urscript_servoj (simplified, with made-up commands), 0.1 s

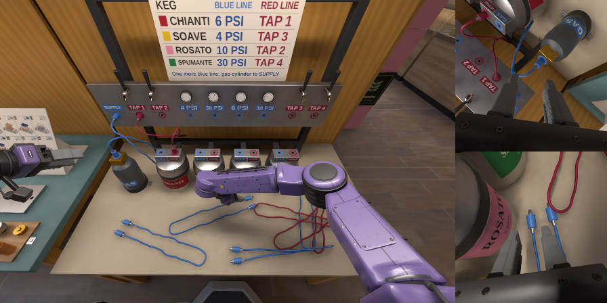R joints 79 2 70 79 19 125 115, 480 -46 77, 24 -56 -79, -96 -27 -10, 32. L joints 29 129 132 115 -4 -35 -12, 462 474 335, 69 -32 -65, -12 83 -54, 38. Torso joints 764. Base. Head 1 48. Camera 129 2 738, 67 1 -74, 1 -100 0
right: servoj([1.3746, 0.0386, 1.2166, 1.3860, 0.3370, 2.1750, 2.0148])
right: rq_move(169)
left: servoj([0.4976, 2.2432, 2.3105, 2.0136, -0.0780, -0.6091, -0.2026])
left: rq_move(151)
set_torso([0.764])
set_base([0.000, 0.000, 0.0000])
set_head([0.0101, 0.8380])

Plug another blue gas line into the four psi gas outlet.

right: servoj([1.3432, -0.0164, 1.1424, 1.2473, 0.3476, 2.1874, 1.9442])
left: servoj([0.4981, 2.2405, 2.3088, 2.0101, -0.0776, -0.6113, -0.2039])
set_base([0.000, 0.000, 0.0001])
